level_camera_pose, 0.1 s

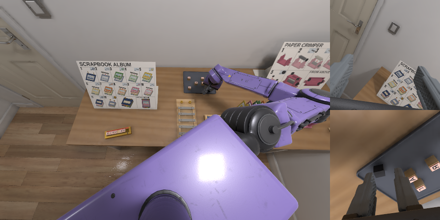R 291 658 480, 13 95 29, -86 -3 51, 30. L -518 268 -63, -30 7 95, 90 -32 30, 94. Base. Head -33 64. Camera 1528, 0 90 43, 100 0 0
R573665370513595529414497551030 L370567234470507595590468530094 B500500500 E500500

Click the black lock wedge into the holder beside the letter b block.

R578667373516594530412499548030 E501500
